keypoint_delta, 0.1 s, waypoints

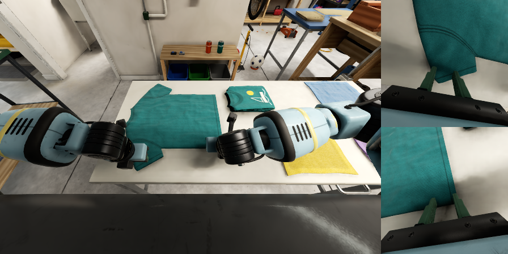R 107 456 239, 0 87 49, 100 0 0, 40. L -190 455 173, 0 98 18, 100 0 1, 39. Base. Head 0 55. Camera 1304, 0 82 57, 100 0 0

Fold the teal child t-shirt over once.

R500507501500501498500501498 L500508499501499500501499500 B501500500 E500497
